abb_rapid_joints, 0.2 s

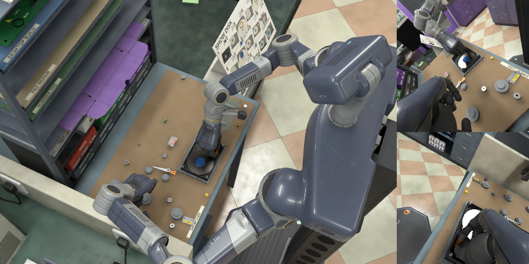R joints 43 54 -100 96 79 -65 -35, 343 -42 912, -20 -11 -97, 2 99 -12, 2, tips 15 35 124, 16 60 125, 6 44 69, -10 41 61, -22 40 55. L joints 56 78 -99 72 119 -76 -91, 469 247 984, 0 0 -100, 18 98 0, 21, tips 17 -21 107, 17 -72 108, 6 -44 74, -10 -41 66, -22 -39 59. Torso joints 692. Base. Camera 129 654 2359, 18 -45 -88, -91 -42 3
T_ROB_R: MoveAbsJ [43.5,54.3,-100.4,95.5,79.5,-65.1,-34.7], vmax, fine, tool0;
T_ROB_R: g_MoveTo 2.2;
T_ROB_R: Set_thumb [15.1,34.6,124.0];
T_ROB_R: Set_index [16.1,59.9,125.4];
T_ROB_R: Set_middle [6.3,43.8,68.5];
T_ROB_R: Set_ring [-9.5,41.1,61.3];
T_ROB_R: Set_little [-21.5,40.1,55.4];
T_ROB_L: MoveAbsJ [56.0,77.8,-98.7,72.2,118.7,-75.9,-90.9], vmax, fine, tool0;
T_ROB_L: g_MoveTo 21.1;
T_ROB_L: Set_thumb [17.0,-21.5,106.7];
T_ROB_L: Set_index [16.6,-71.5,108.0];
T_ROB_L: Set_middle [6.2,-43.6,73.9];
T_ROB_L: Set_ring [-9.6,-40.7,66.2];
T_ROB_L: Set_little [-21.5,-39.0,59.4];
Set_torso [691.8];
Set_base [0.0,0.0,0.0];

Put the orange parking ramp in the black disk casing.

T_ROB_R: MoveAbsJ [43.4,54.3,-100.2,95.5,79.5,-65.1,-34.7], vmax, fine, tool0;
T_ROB_R: g_MoveTo 0.0;
T_ROB_R: Set_thumb [15.7,39.3,122.7];
T_ROB_R: Set_index [15.9,54.9,123.7];
T_ROB_R: Set_middle [6.2,43.7,68.9];
T_ROB_R: Set_ring [-9.6,41.2,61.2];
T_ROB_R: Set_little [-20.4,40.0,55.7];
T_ROB_L: g_MoveTo 21.3;
T_ROB_L: Set_thumb [17.0,-22.0,106.7];
T_ROB_L: Set_index [16.2,-71.5,108.0];
T_ROB_L: Set_middle [6.2,-43.7,73.8];
T_ROB_L: Set_little [-21.4,-39.0,59.4];
Set_base [0.0,0.2,0.0];
